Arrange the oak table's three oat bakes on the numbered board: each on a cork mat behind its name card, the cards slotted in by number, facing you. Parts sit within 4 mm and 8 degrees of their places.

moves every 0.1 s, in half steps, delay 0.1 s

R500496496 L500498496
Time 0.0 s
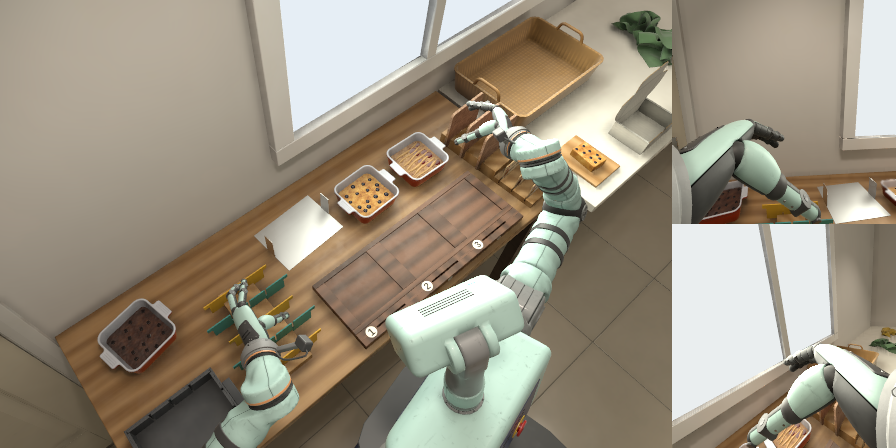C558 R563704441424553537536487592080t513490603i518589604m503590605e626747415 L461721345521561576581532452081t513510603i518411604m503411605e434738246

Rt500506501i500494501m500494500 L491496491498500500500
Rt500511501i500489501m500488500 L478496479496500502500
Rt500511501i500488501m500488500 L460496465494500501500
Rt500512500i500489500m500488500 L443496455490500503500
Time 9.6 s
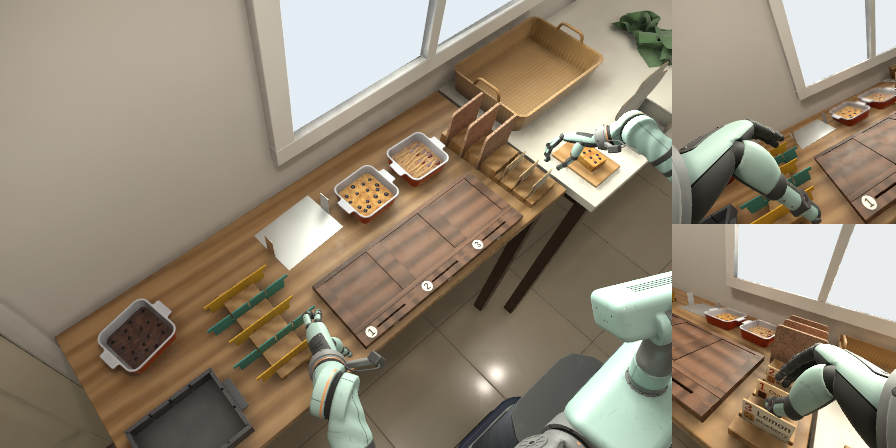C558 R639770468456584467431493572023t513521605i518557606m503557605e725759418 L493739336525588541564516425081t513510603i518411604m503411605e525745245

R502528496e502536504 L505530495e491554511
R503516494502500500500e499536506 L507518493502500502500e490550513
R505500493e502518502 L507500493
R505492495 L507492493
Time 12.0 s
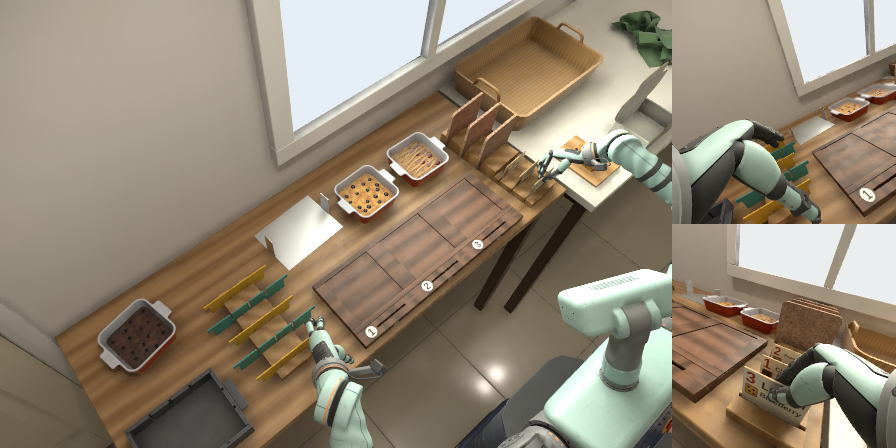C558 R637784468456584468431491572000t513532605i518544606m503544606e726772419 L494745335524588541564517425081t513510603i518411604m503411605e523757247

R463472455504502496500t502516493i499489495
R452478446504502496500i499488495m501494497
R445484439504502496500
R441488435505502495500t502516494e477454509
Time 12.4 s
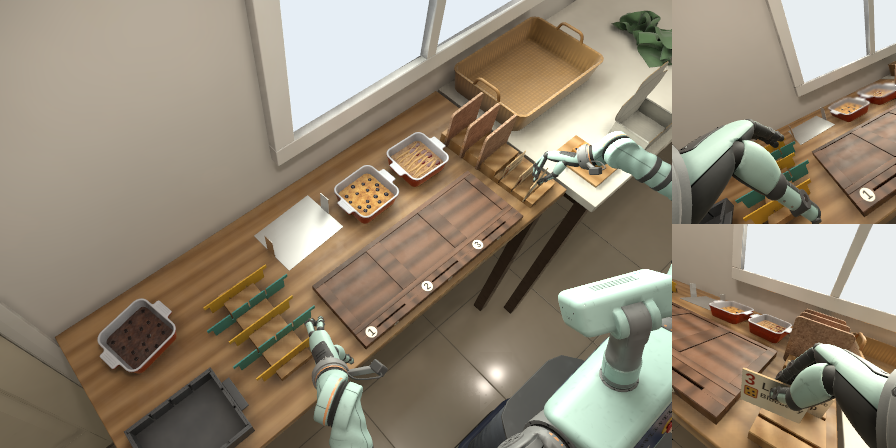C558 R630779461457585470432491572000t513534604i518543605m503545605e725764419 L494745335524588541564517425081t513510603i518411604m503411605e523757247

R441490435505504495500e469484521
R443492435505504495500
R445498437505502495500 L502498498
R447500441504502496500
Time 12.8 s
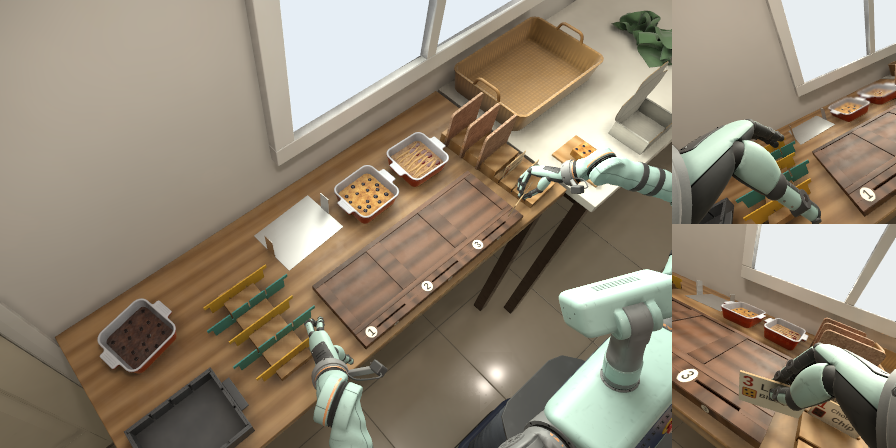C558 R615777445461589475433492574000t513533604i520542605m504545605e719758423 L494745334524588541564517425081t513510603i518411604m503411605e523757246

R450502448504502496500
R457506455
R472512466502500498500
R486514480t503517493i496490496
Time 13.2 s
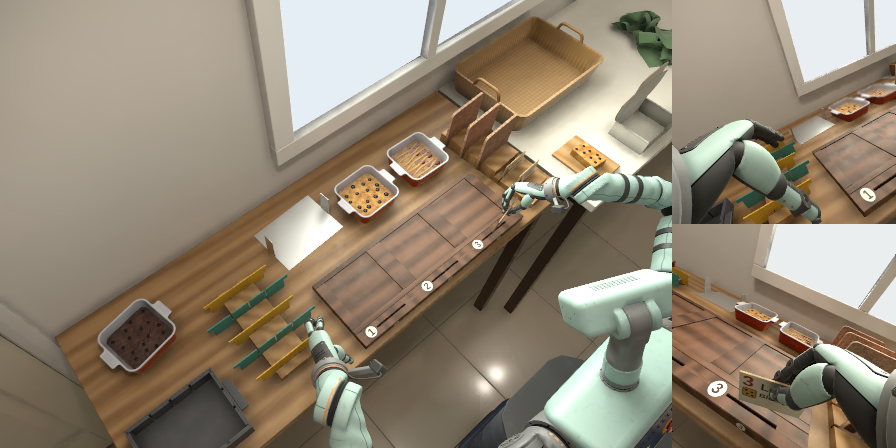C558 R604779434464591479434491575000t513533604i520542605m504545605e707764430 L493745335524588541564517425081t513510603i518411604m503411605e523757247

R497508492
hold
hold
hold
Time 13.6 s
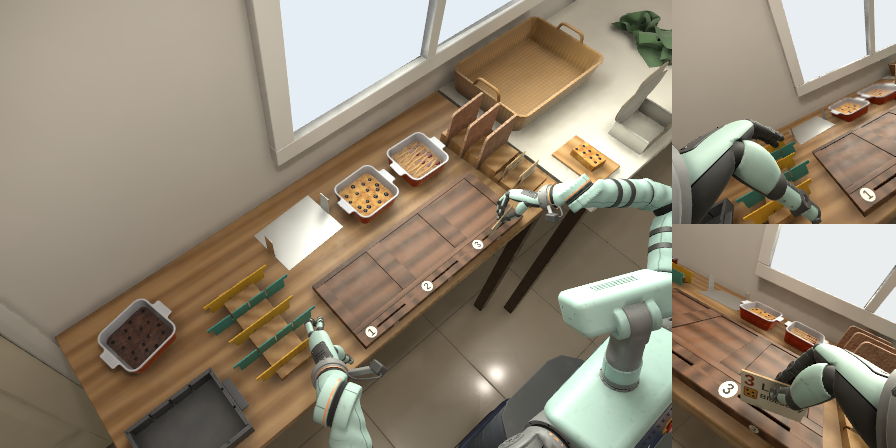C558 R602781432464591479434491575000t513533604i518543606m504545605e704765432 L494745335524588541564517425081t513510603i518411604m503411605e523757246

hold
R502498500
R502498502
hold
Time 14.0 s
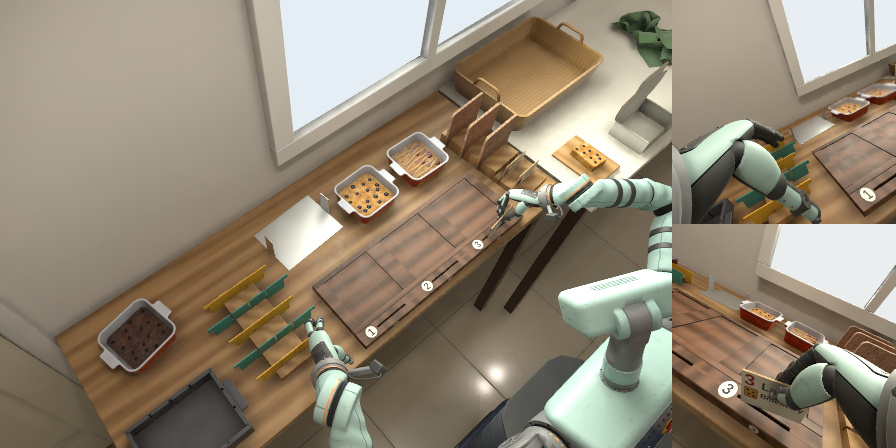C558 R602781432464591479434491575000t513533604i518543606m504544605e704765432 L494745334524588541564517425081t513510603i518411604m503411605e523757246

hold
hold
R504498498500504500500
R506500499498510502500
R506502499498512502500
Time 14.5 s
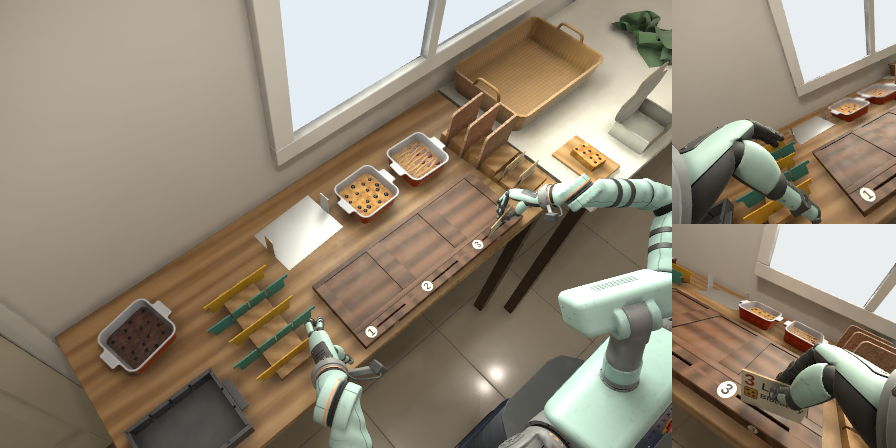C558 R602781432464591480435491575000t513533604i518543606m504544605e704765432 L494745335524588541564517425081t513510603i518411604m503411605e523757247

R504502498498512502500
R502500498498510500500
R500502500
R500502502
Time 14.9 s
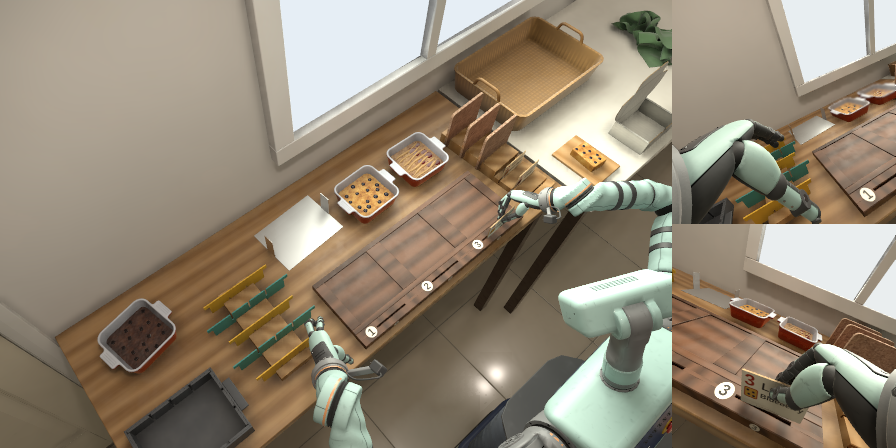C558 R602782432462590481442492581000t513533604i518543606m504544605e705765431 L494745334524588541564517425081t513510603i518411604m503411605e523757247

R500502502
R500500502
R500500502
R498502498
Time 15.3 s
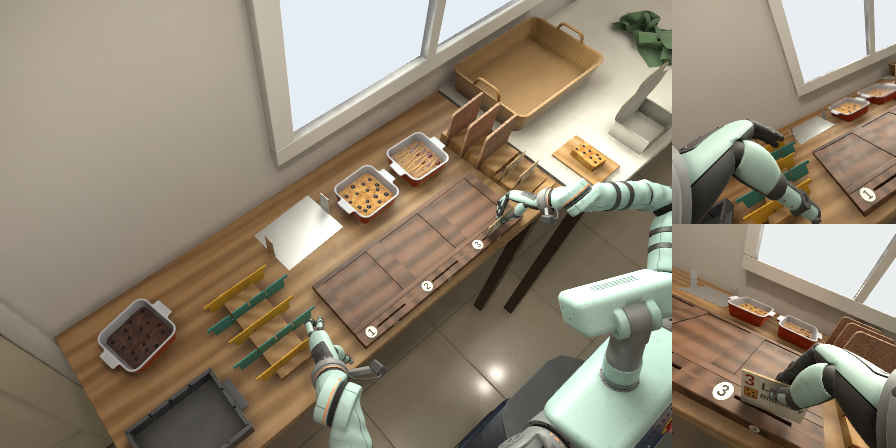C558 R602783433462591481442493581000t513533604i518543606m504544605e704765432 L494745335524588541564517425081t513510603i518411604m503411605e523757247

R499502494
R499502492498500502500
R499502492498500504500
R499502494498500504500
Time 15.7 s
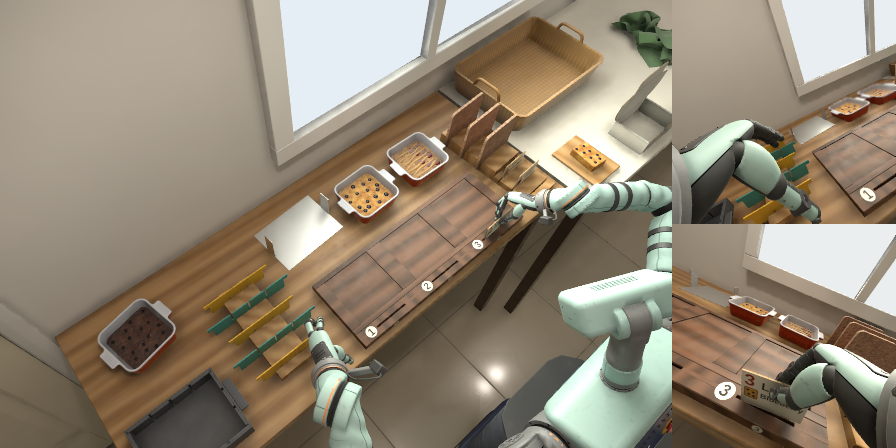C558 R601784432462590481442493581000t513533604i518543606m504544605e703766432 L493745335524588541564517425081t513510603i518411604m503411605e523757247

R500502496496500504500t504517493m499495498
R502504498495500505500
R506504501495500509500
R508504503493500509500
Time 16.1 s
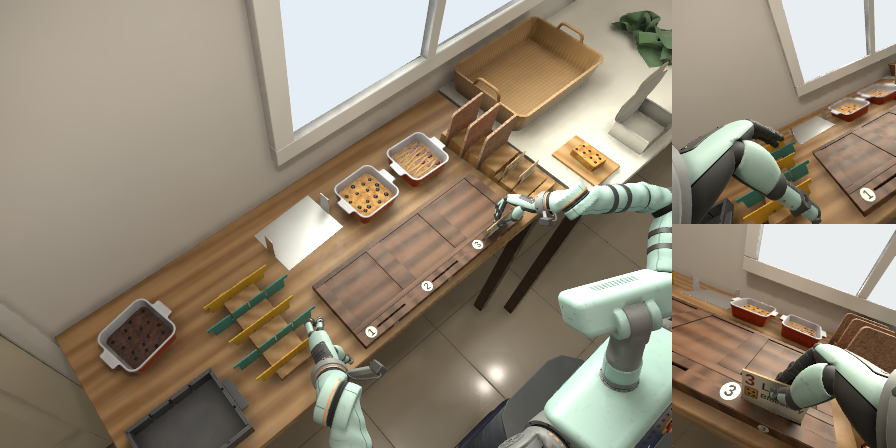C558 R600785431459588478442493581000t513533604i518543606m503545605e704767432 L493745335524588541564517425081t513510603i518411604m503411605e523757247

R509506505493500509500
R509506505493500507500
R507504505493500505500
hold
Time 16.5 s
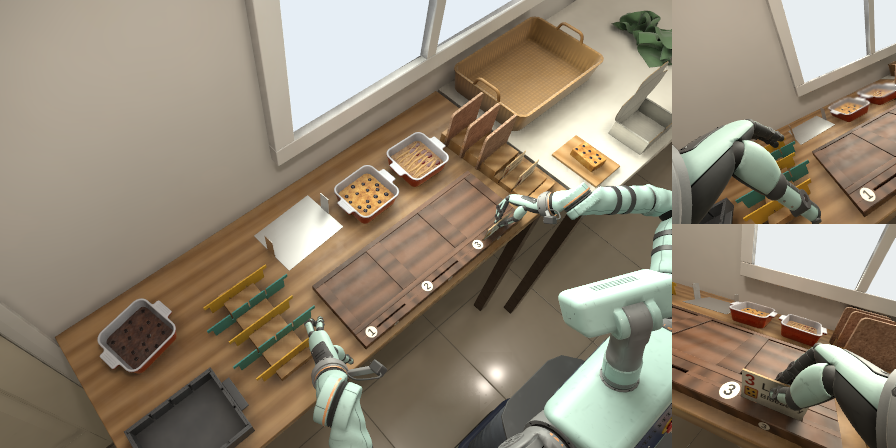C558 R602787432453584473443494582000t513533604i518543606m503545605e709768430 L494745334524588541564517425081t513510603i518411604m503411605e523757246

hold
R502498498
hold
hold
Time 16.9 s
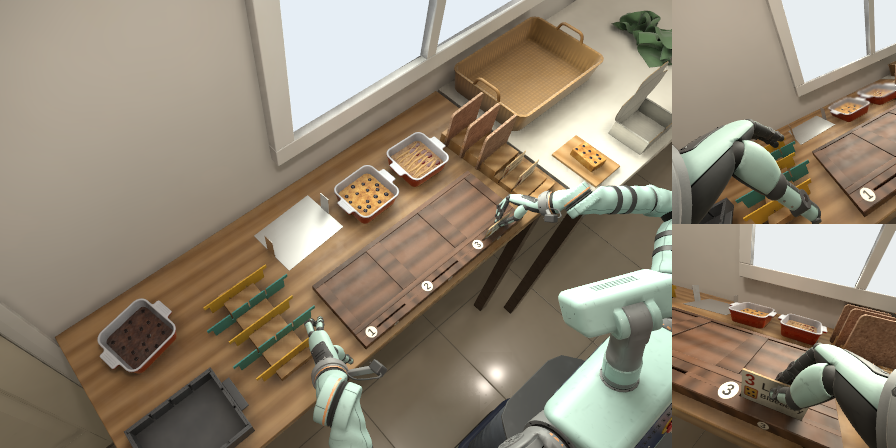C558 R602787432452583472443494582000t513533604i518543606m503544605e710768429 L494745335524588541564517425081t513510603i518411604m503411605e523757247

Rt503514495i499491496m501496498
Rt501505498i500496498m500499499
Rt500499500i500501500m500501500
Rt500499500i500501500
Rt500498500i500502500m500502500
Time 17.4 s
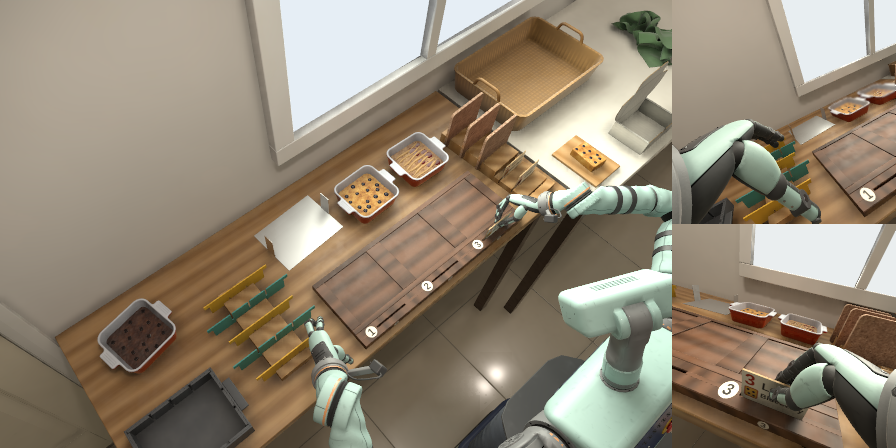C558 R602788432452583472443494582000t513532604i518544606m503545605e710768429 L494745335524588541564517425081t513510603i518411604m503411605e523757247

Rt500498500i500502500m500503500
Rt500495500i500506500m500505500
Rt500494500i500508500m500506500
Rt500496500
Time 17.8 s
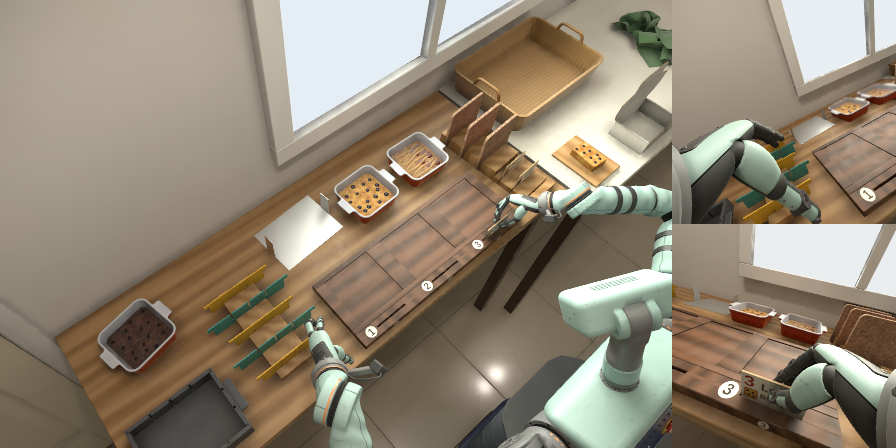C558 R602788432452583472443494582005t513530605i518547606m503548605e710768429 L494745335524588541564517425081t513510603i518411604m503411605e523757247

hold
hold
hold
R502494498t500499500i500501500m501502500
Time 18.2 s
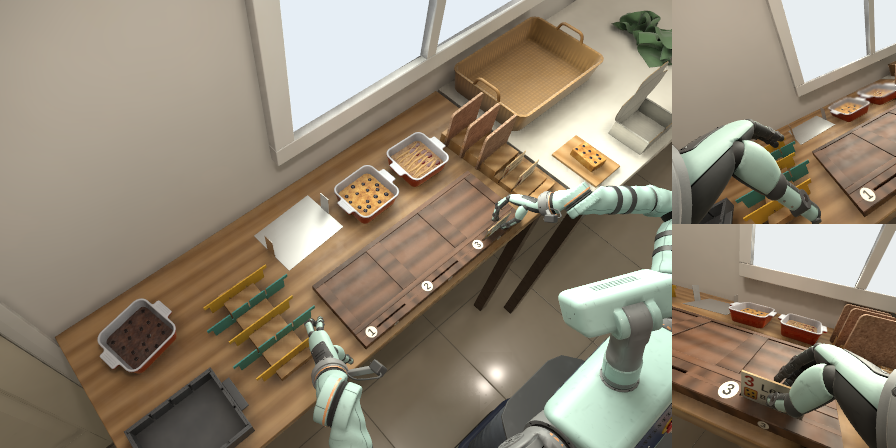C558 R602788432452583472443494582014t513526605i518553606m503553605e710768429 L494745335524588541564517425081t513510603i518411604m503411605e523757247

R502478498t500495500i500504500m501505500
R504460502
R516454522502498502500m500503500
R531458544502496502500
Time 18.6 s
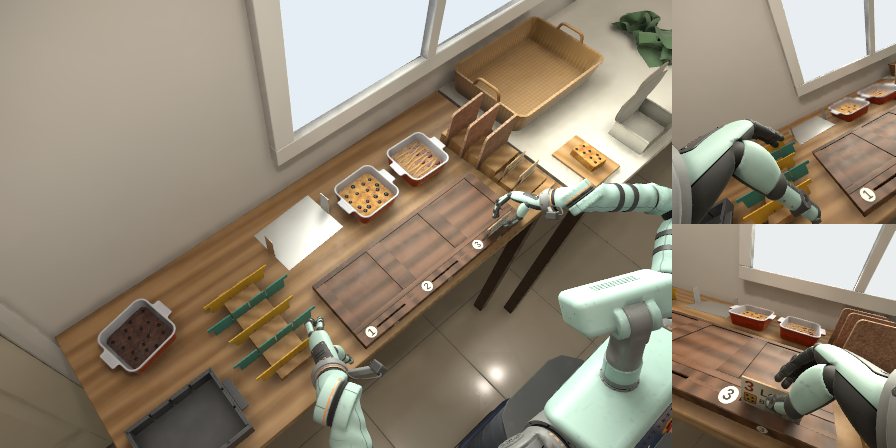C558 R602783433452583472443494582021t513523605i518556606m504556605e710766429 L494745335524588541564517425081t513510603i518411604m503411605e523757247

R543468561500494500500
R550476574502492500500e528492483
R553482581502492500500e522502488
R555488583502492500500
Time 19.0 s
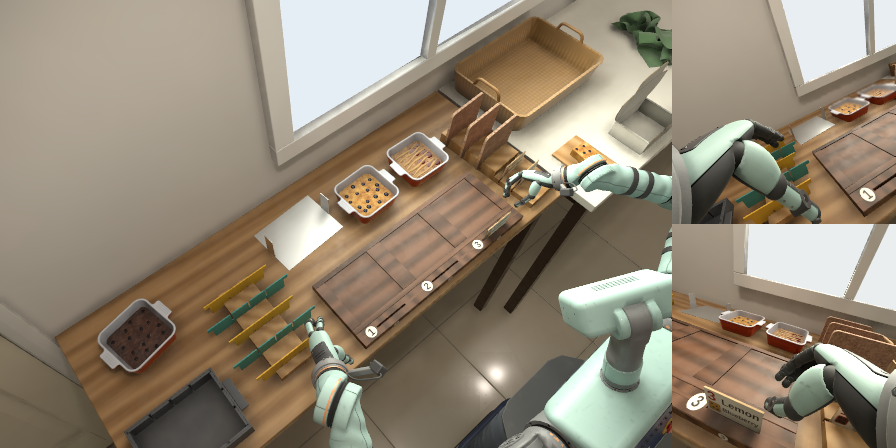C558 R610776446453583471439493579023t512521605i518557606m504557605e716761425 L494745334524588541564518425081t513510603i518411604m503411605e523757247

R557490583502492500500
R555494581504492500500
R551500577504494500500
R546506568502494498500
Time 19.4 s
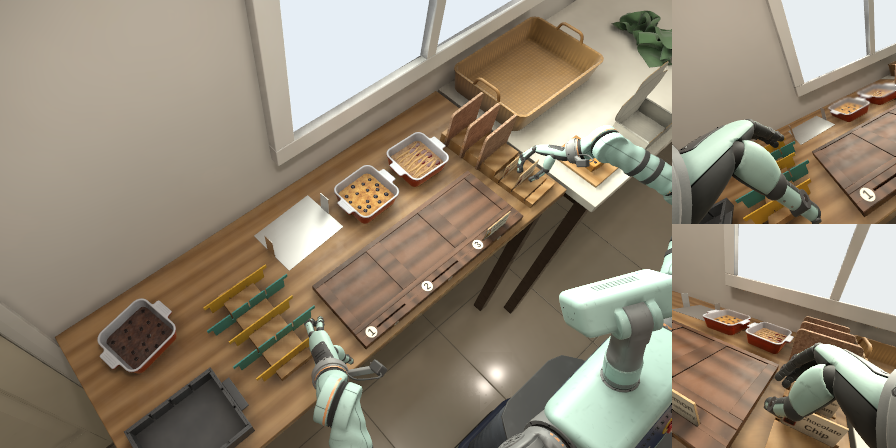C558 R622774465454583469434492575023t512521605i518557606m504557605e718763424 L494745335524588541564518425081t513510603i518411604m503411605e523757246

R533512546502496498500
R517516524502498498500
R509510509
hold
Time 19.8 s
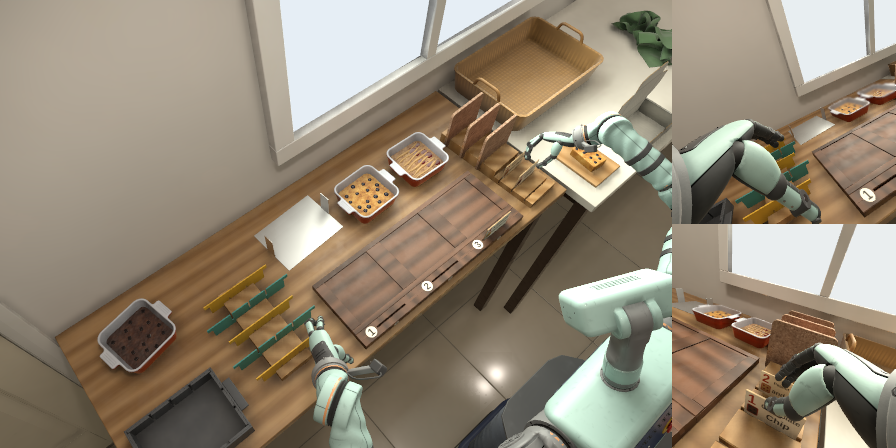C558 R630777476455583468432491572023t512521605i518557606m504557605e716768426 L494745335524588541564517425081t513510603i518411604m503411605e523757246

hold
hold
hold
R500496496
hold
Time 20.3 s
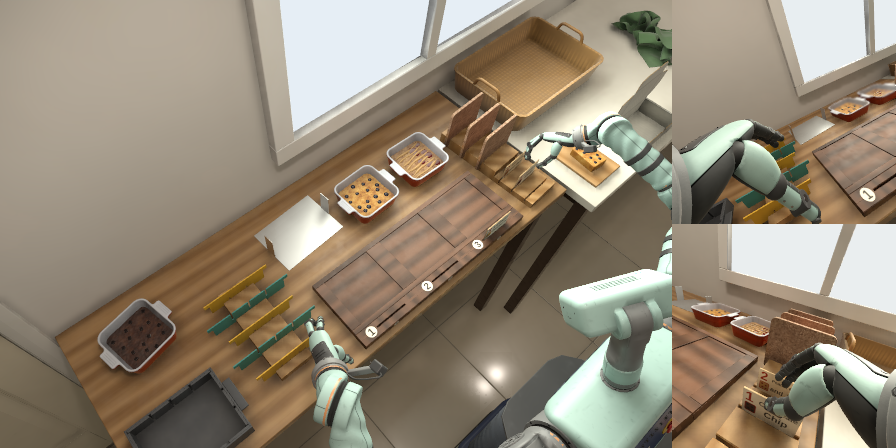C558 R630778476456584468432491573023t512521605i518557606m504557605e716768426 L494745335524588541564517425081t513510603i518411604m503411605e523757246

R500496496
hold
hold
R500512500500500502500
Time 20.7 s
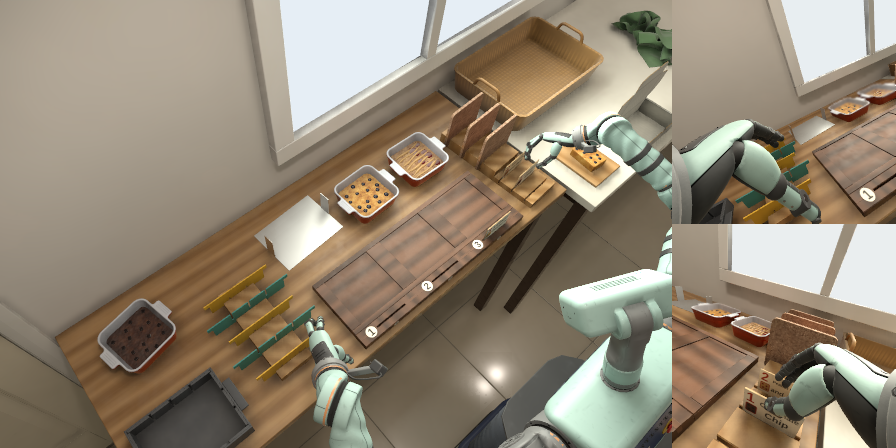C558 R629777476456584468432491573023t512521605i518557606m504557605e716768426 L494745335524588541564517425081t513510603i518411604m503411605e523757246

R498526502t500503500i500497500m500497500
R498532502t500505499i500496499m500498499
R500532498t500503500m500498500
R502528496t500504500i500494500m500495500
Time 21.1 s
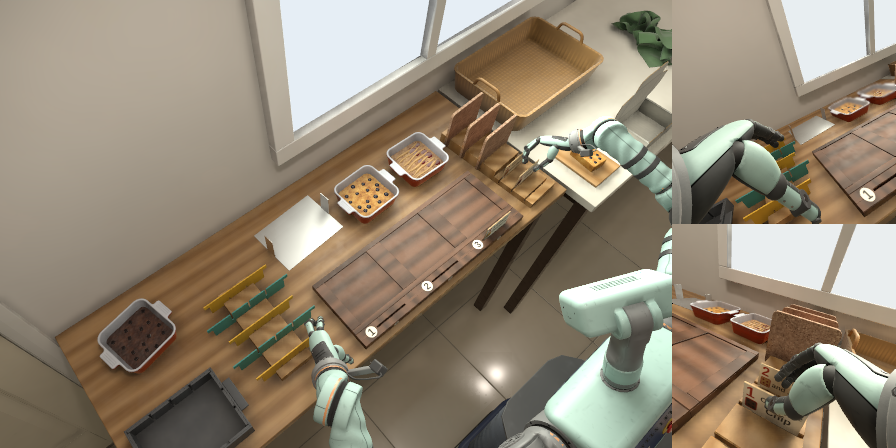C558 R629783477455583468432491573019t513523604i518555606m504556605e716771426 L494745335524588541564517425081t513510603i518411604m503411605e523757246

R502518498t500503500i500496500
R502508498t500504500i500496500m500495500
Rt500504500i500495500m500495500
R502498498t500504500i500495500m500495500
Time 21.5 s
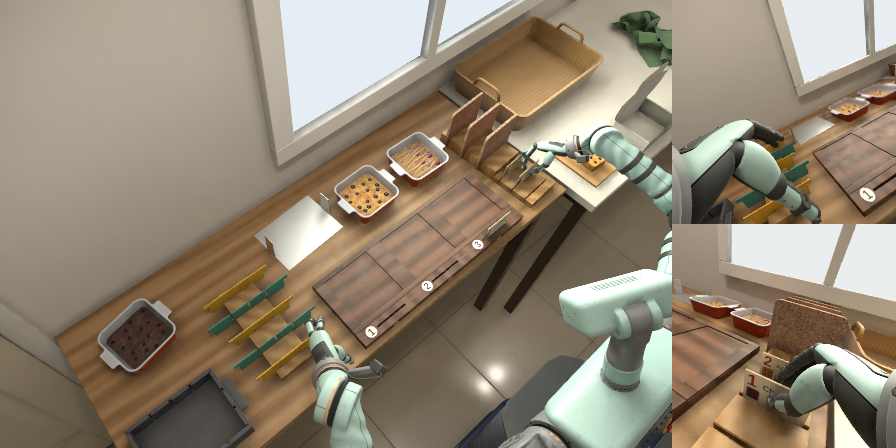C558 R629788476455583468432491573011t513527604i518550605m504551605e717773425 L494745335524588541564517425081t513510603i518411604m503411605e523757246

Rt500504500i500495500m500495500
Rt500504500i500494500m500495500
Rt500504500m500495500
R502494498t500501500i500498500m500499500
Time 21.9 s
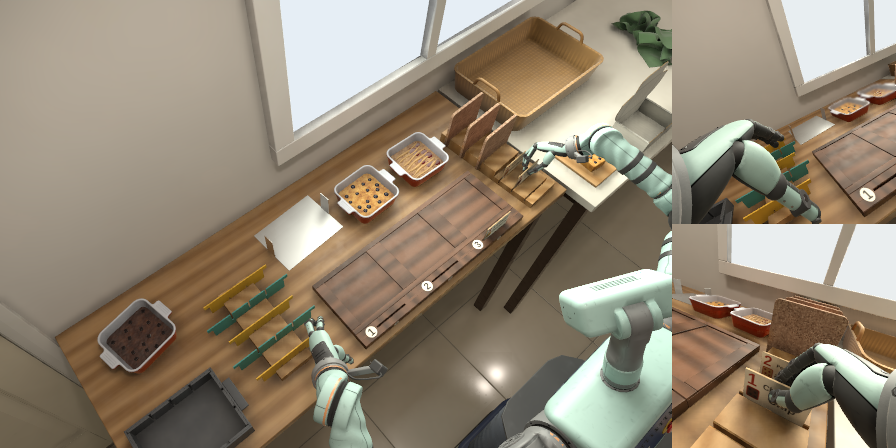C558 R629788476455583468432491573001t513531604i518545606m504545605e717773425 L494745335524588541564517425081t513510603i518411604m503411605e523757246

R502478498t501506498i499496498m500499499
R499464494t501513495i499492496m500497498
R484462480t502516493i499490495m500496497
R470464464502500500500
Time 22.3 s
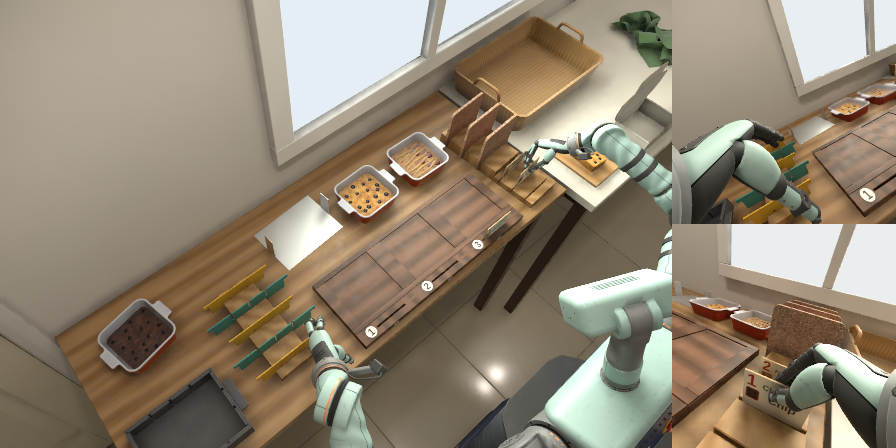C558 R629784476455583468432491573000t513532604i517543605m504544605e717771426 L494745335524588541564517425081t513510603i518411604m503411605e523757246

R457474451502500498500t502515494i499489495m500494497
R450484442
R445488435502500498500
R440490430
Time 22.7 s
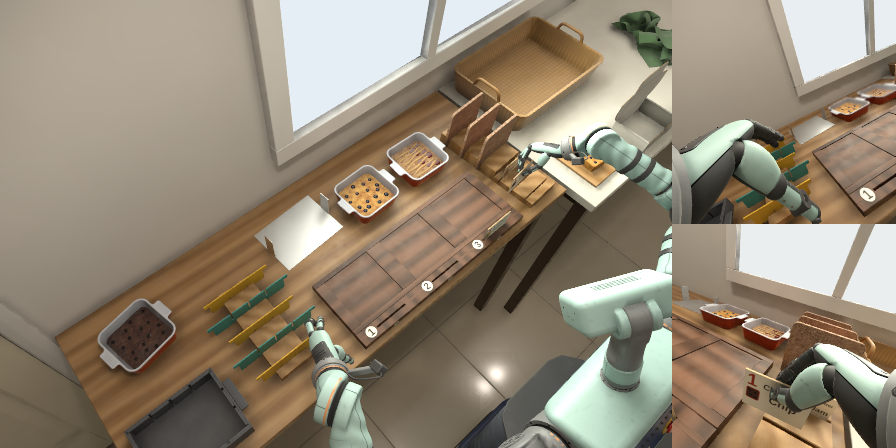C558 R619779466456584469432491573000t513533604i517543605m503543605e715768426 L494745335524588541564517425081t513510603i518411604m503411605e523757246

R436492428502500500500
R434494426502502498500
R433496424
R433496424502500498500
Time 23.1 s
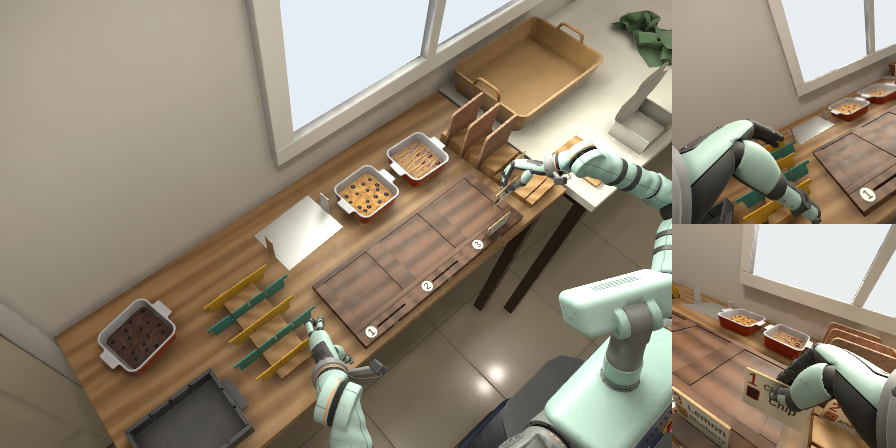C558 R605778451457586471432491573000t513533604i516543605m503543605e708767430 L494745335524588541564517425081t513510603i518411604m503411605e523757246

R433494424
R433494424500500498500
R433496424500502498500
R433496424502502498500t501515494i500488495m501496498
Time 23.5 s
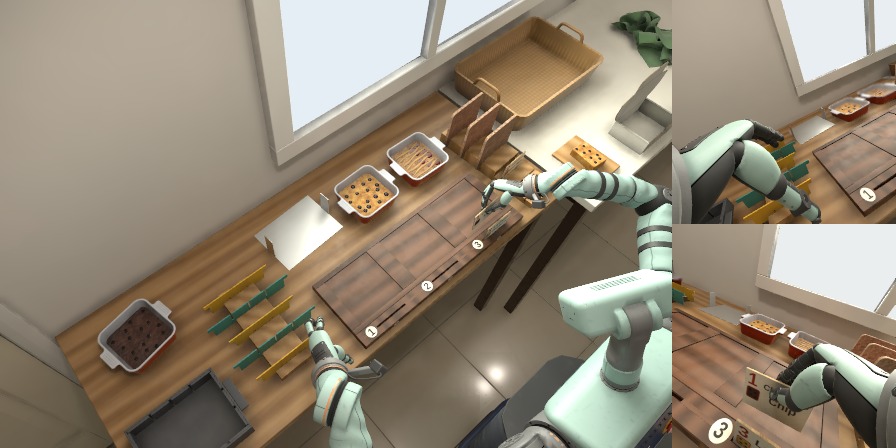C558 R589778434459587472432491573000t513533604i516543605m503543605e693768435 L494745335524588541564517425081t513510603i518411604m503411605e523757246

R432494426
R434494426502500500500e399502500
R434496424502500498500e398500494
R433496424502500498500
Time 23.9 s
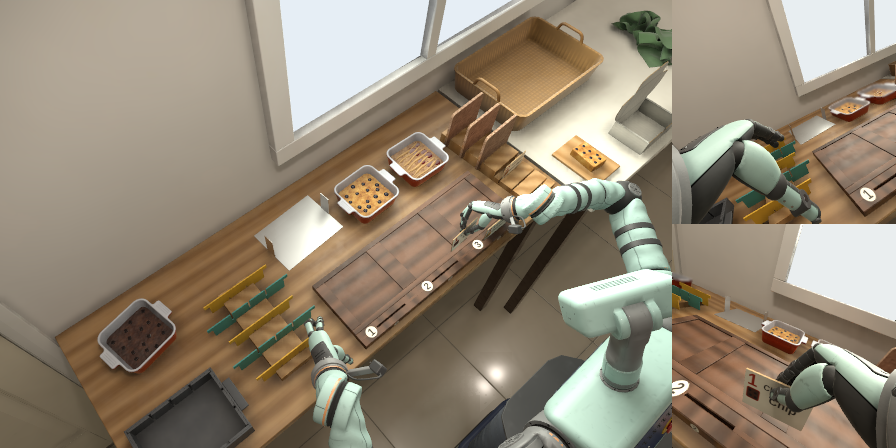C558 R573777417460588474433491574000t512533604i516543605m503543605e672768437 L493745334524588541564517425081t513510603i518411604m503411605e523757246

R432494426502502498500
R434494424
R436494424502500500500
R436496426502500498500
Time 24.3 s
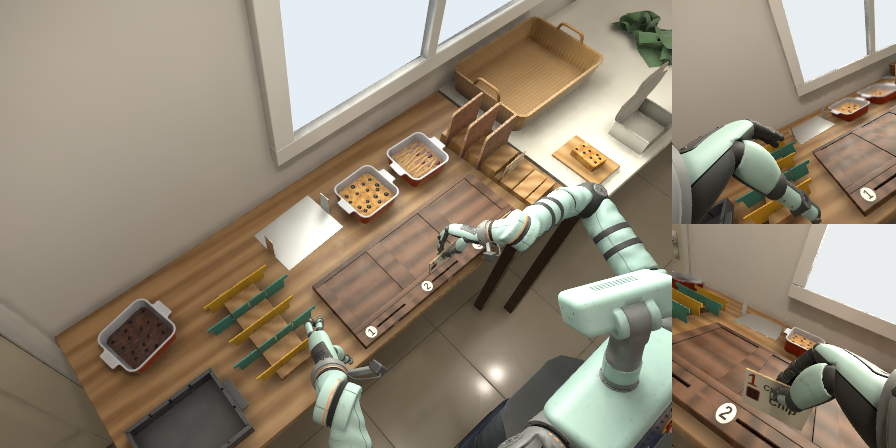C558 R558777400462589476433491574000t512533604i516543605m503543605e650764432 L493745334524588541564517425081t513510603i518411604m503411605e523757246

R438496430
R441496433502502500500
R445500437502502500500
R449502442
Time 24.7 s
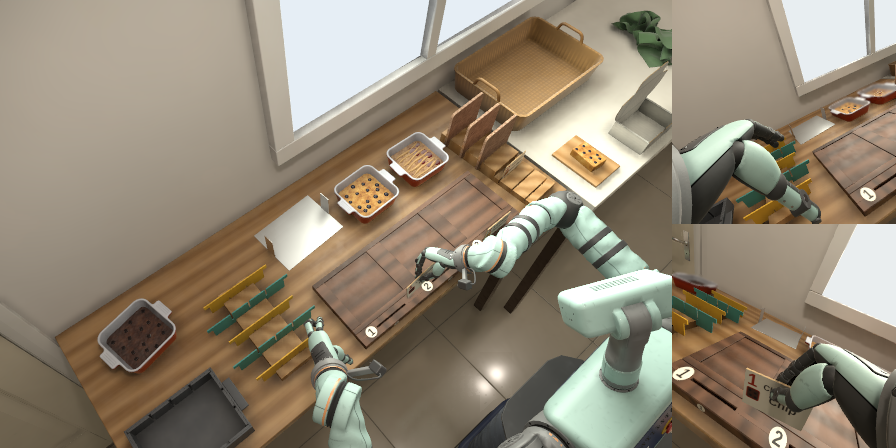C558 R543777384463590478434491574000t512533604i516543605m503543605e631759422 L493745334524588541564517425081t513510603i518411604m503411605e523757246

R452504446500500500500
R459510453500500498500
R473514469
R486514482t500515494
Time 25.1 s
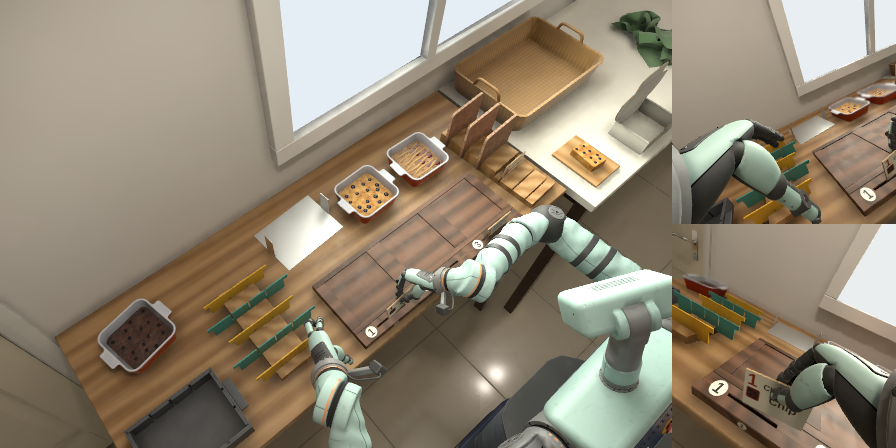C558 R531779372465591479434492575000t512533604i516543605m503543605e619758411 L493745334524588541564517425081t513510603i518411604m503411605e523756246

R495508493
hold
hold
hold
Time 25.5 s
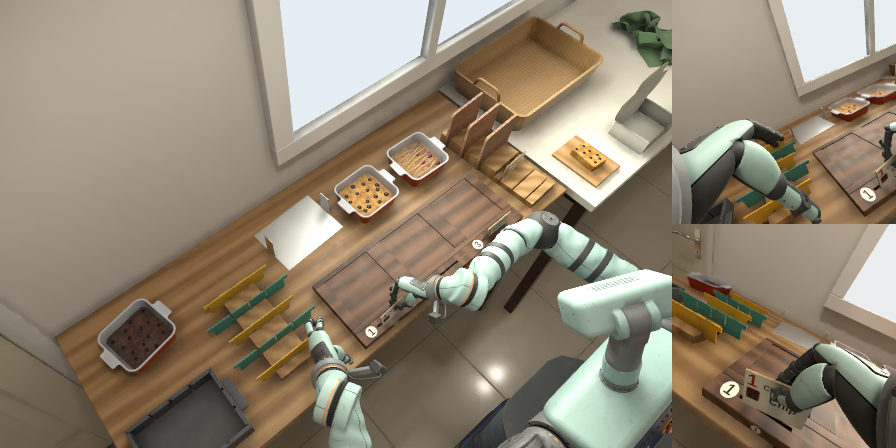C558 R529781370464591479434491575000t512533604i516543605m503543605e617760408 L493745334524588541564517425081t513510603i518411604m503411605e523756246

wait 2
R506496501
hold
R504496500
hold
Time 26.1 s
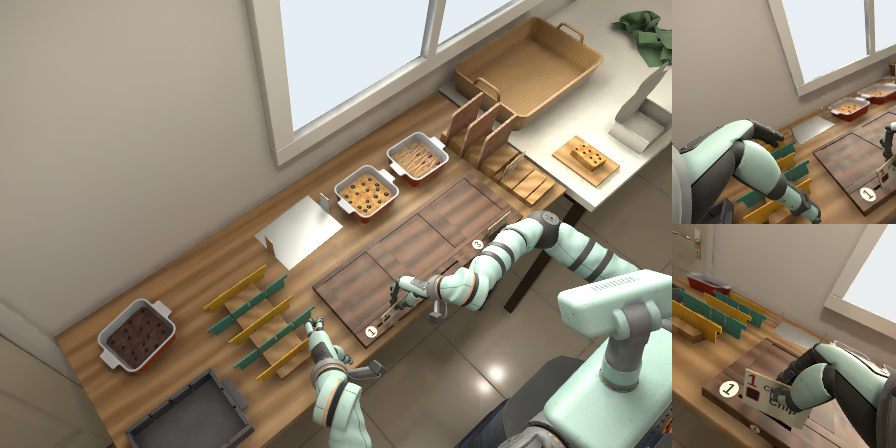C558 R529781370464591479434491575000t512533604i516543605m503543605e617760409 L493745334524588541564517425081t513510603i518411604m503411605e523756246

hold
R504498500502502500500
R502500500504504502500
R502500498504506504500
R502500498504506502500
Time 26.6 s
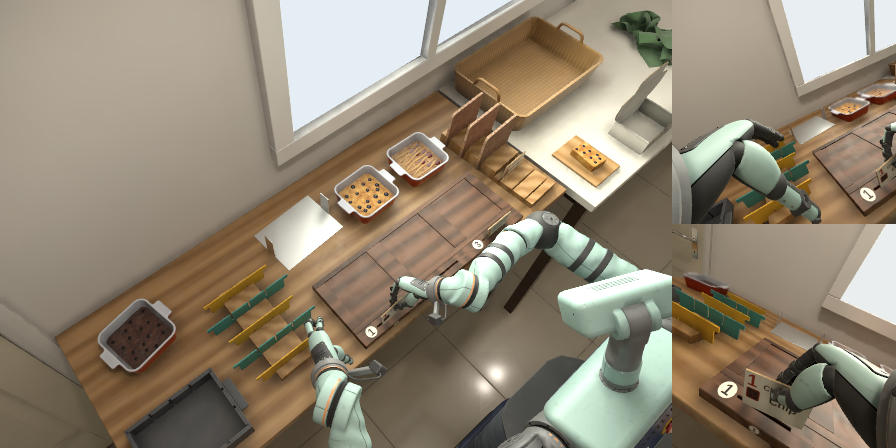C558 R529782370463591481436490576000t512533604i516543605m503543605e617760408 L493745334524588541564517425081t513510603i518411604m503411605e523756246

R502500500504506502500 L504496498
R500500502
R500502502500500500500
R500502502
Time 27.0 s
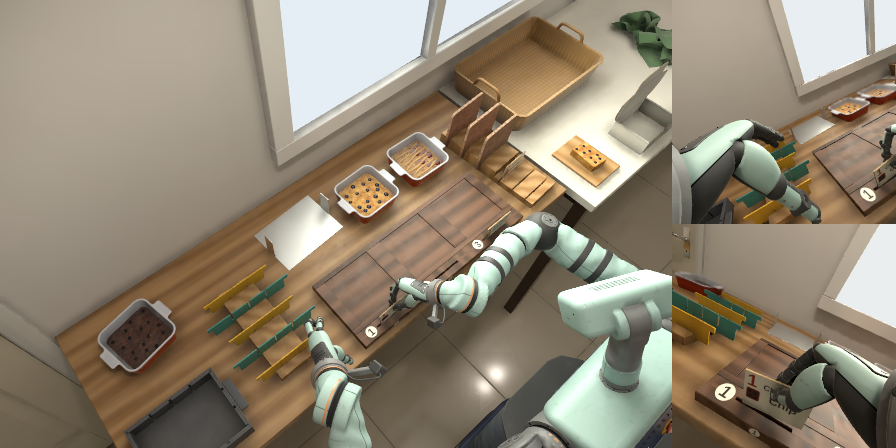C558 R529783370461591484438487578000t512533604i516543605m503543605e616759408 L493745334524588541564517425081t513510603i518411604m503411605e523756246

R500500502
R500500502
R500500500
R500502496
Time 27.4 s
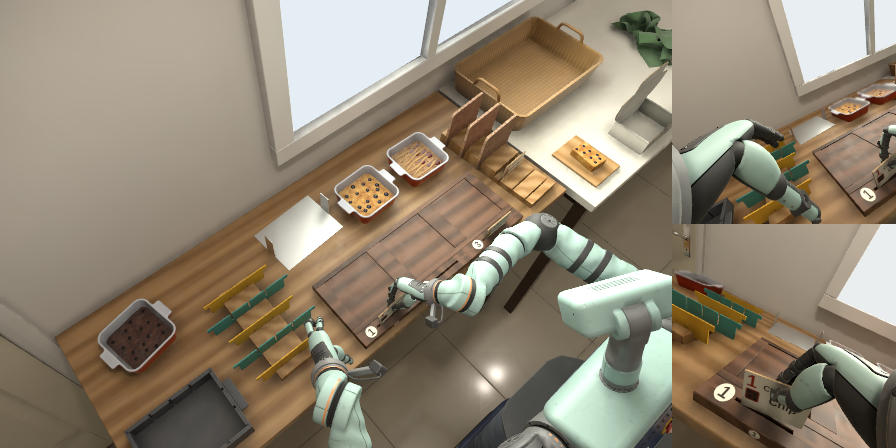C558 R528784371461591484438488577000t512533604i516543605m503544605e616760407 L493745334524588541564517425081t513510603i518411604m503411605e523756246

R501502492500500502500
R501502492498500504500
R501502494498500504500
R500502496496500504500
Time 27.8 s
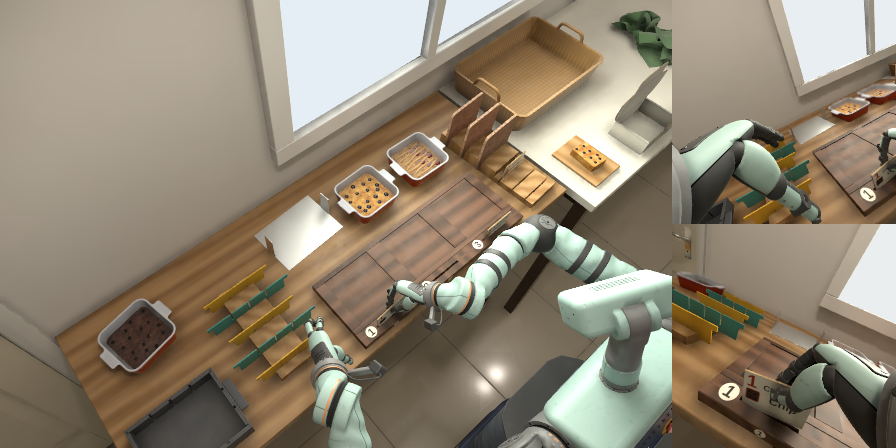C558 R527785369460590483438487578000t512533604i516543605m503544605e615761407 L493745334524588541564517425081t513510603i518411604m503411605e523756246

R502500498495500505500
R506502503493500509500
R509504505493500509500
R511506505493500509500
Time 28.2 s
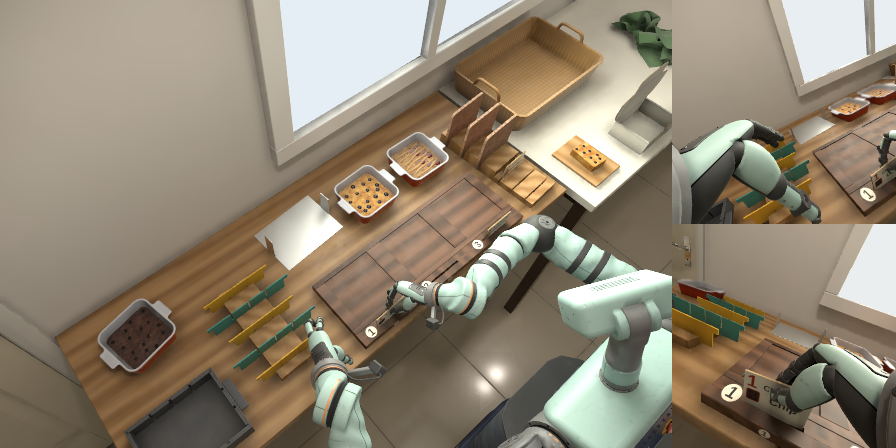C558 R527786369456587479439488578000t512533604i516543605m503544605e616764408 L493745334524588541564517425081t513510603i518411604m503411605e523756246

R509506507493500509500
R508504503495500505500
R506500501498500502500
hold
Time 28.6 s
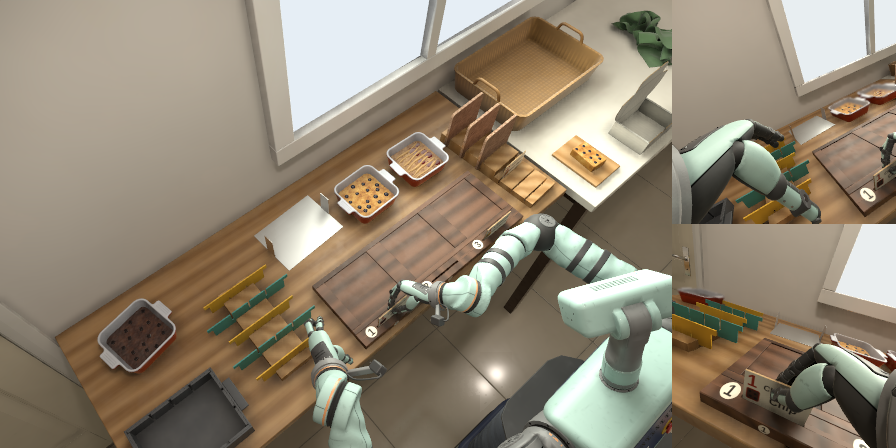C558 R528788370451584475439488579000t512533604i516543605m503544605e619767412 L493745334524588541564517425081t513510603i518411604m503411605e523756246

hold
Rt501507498i500494498m500498499
Rt501500500i500499500m500499500
Rt500499500i500501500m500501500
Rt500499500i500502500m500502500
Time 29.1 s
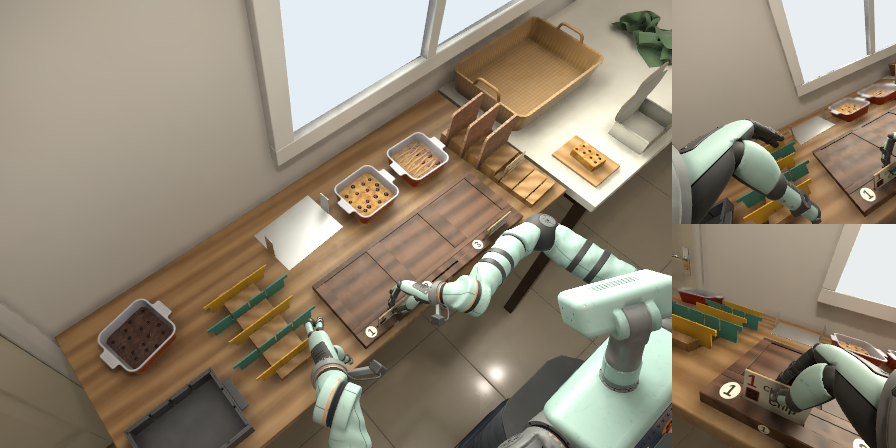C558 R528788370451584475439488579000t512532604i516544606m503544605e619768412 L493745334524588541564517425081t513510603i518411604m503411605e523756246

Rt500499500i500502500m500503500
Rt500498500i500503500m500503500
Rt500494500i500508500m500507500
Ri501507500
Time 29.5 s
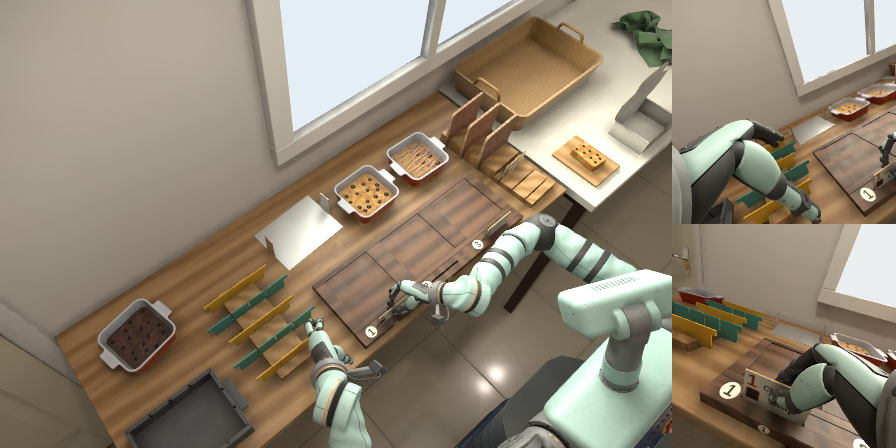C558 R528788370451584475439488579004t512530604i516546606m503547605e619768412 L493745334524588541564517425081t513510603i518411604m503411605e523756246

Rt501497500
hold
R504484500t501496500i501504500m500505500
R504464500t500495500i501505500m500505500
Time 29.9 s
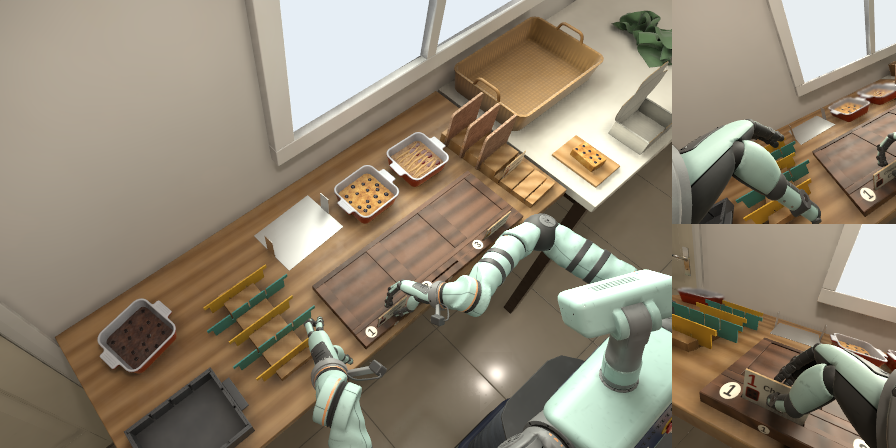C558 R528787370451584475439488579014t513526604i517553606m503553605e619768412 L493745334524588541564517425081t513510603i518411604m503411605e523756246

R515456512
R532458536
R548468556500498500500
R557478567
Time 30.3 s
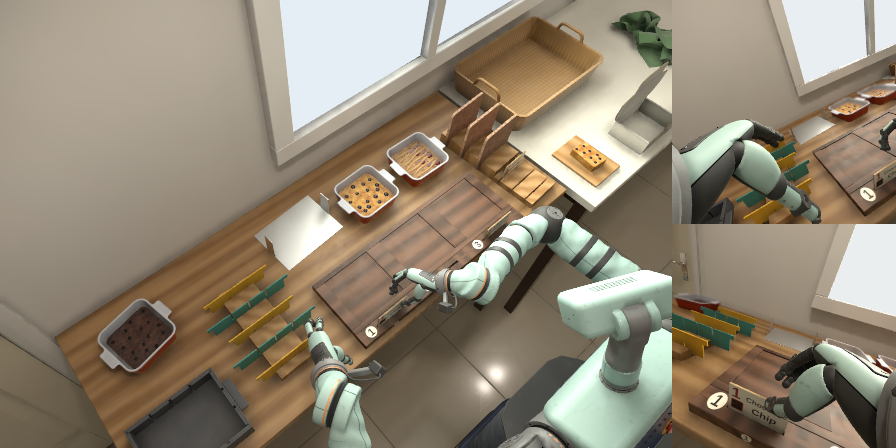C558 R533779376451584475439488579023t512521604i518557606m503557605e622764415 L493745334524588541564518425081t513510603i518411604m503411605e523756246

R562486572498498500500
R564490574
R567492578500498500500
R569494581500496498500
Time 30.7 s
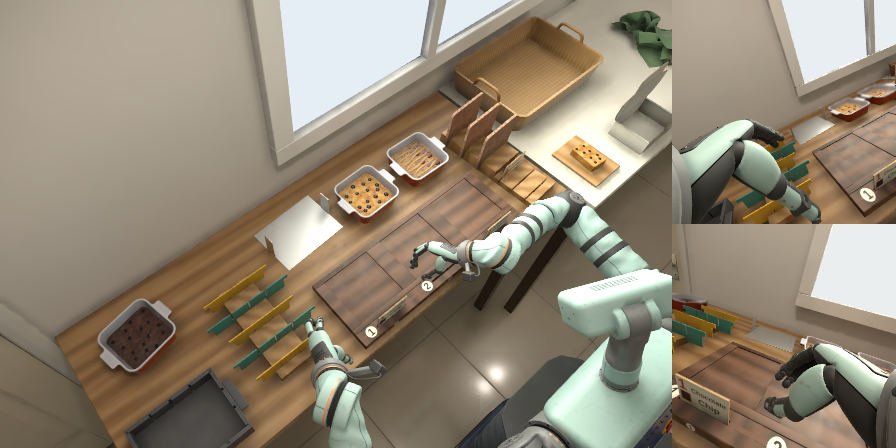C558 R546777392451583474438488578023t512521604i518558606m503557605e637765427 L493745334524588541564518425081t513510603i518411604m503411605e523757246

R569494583
R567494582
R569496581498498500500
R569496581
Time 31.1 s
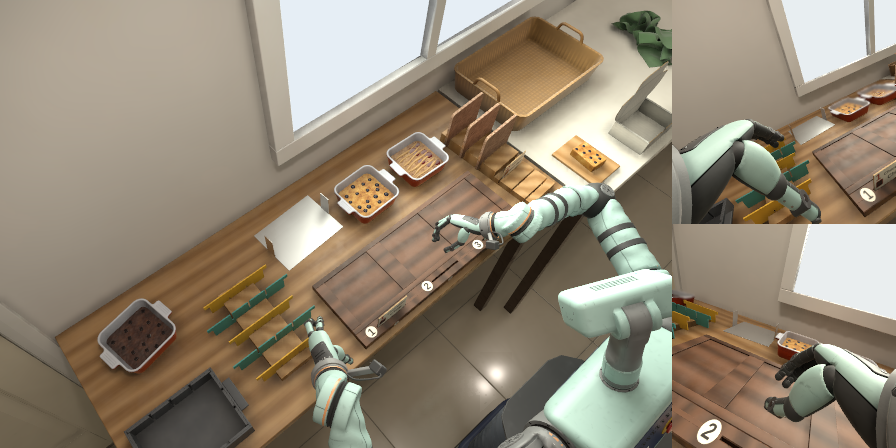C558 R561776411452584473437489577023t512521604i518558606m503557605e658767435 L493745334524588541564518425081t513510603i518411604m503411605e523757246

R569494581500498498500
R567494582500498498500
R567494582500498500500
R569494581500498500500
